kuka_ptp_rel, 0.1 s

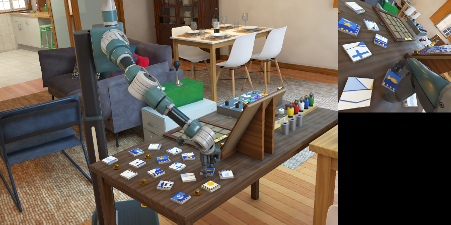R joints 38 65 -74 38 144 -69 -121, 398 -535 794, 0 1 -100, 40 92 1, 77, tips 15 1 124, 24 93 126, 6 92 125, -10 40 66, -21 39 59. Torso joints 793. Base. Camera 103 -1989 1605, 10 93 -34, 99 -13 -7

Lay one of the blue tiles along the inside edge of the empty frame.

GRIP(73.5)
SET_thumb({thumb_x -0.1, thumb_y 3.2, thumb_z 0.0})
SET_index({index_x -0.1, index_y -2.3, index_z 0.0})
SET_middle({middle_x 0.0, middle_y -3.3, middle_z -0.3})
